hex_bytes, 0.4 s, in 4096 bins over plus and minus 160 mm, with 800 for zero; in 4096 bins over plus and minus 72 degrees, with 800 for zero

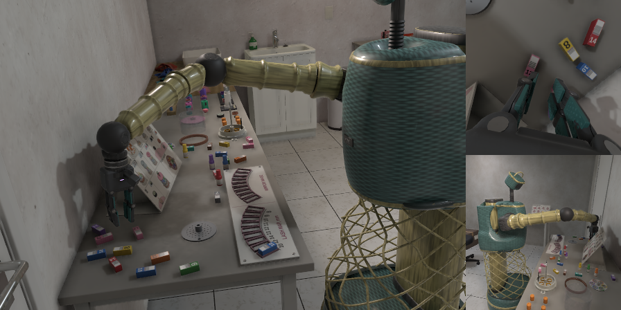R -372 581 1034, -8 99 -7, -81 -11 -57, 31. Base. Camera 1449, -4 38 92, 100 9 0

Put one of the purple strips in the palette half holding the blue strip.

514A158917E78027F0B99800800800
